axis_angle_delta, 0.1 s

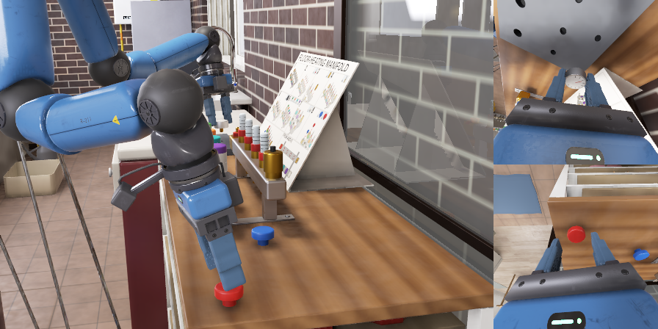R 335 -445 953, 25 4 -97, -17 99 0, 57. L 456 420 989, 10 -25 -96, 93 36 0, 38. Base. Camera 245 -1114 1261, 17 95 -25, 98 -19 -2

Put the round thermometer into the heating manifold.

right position: 0.0 0.0 0.0
left position: -0.7 -5.2 1.4; rotation: -0.80 -0.17 0.58 1.8; gripper: 2.8
base: 0.0 0.0 0.0
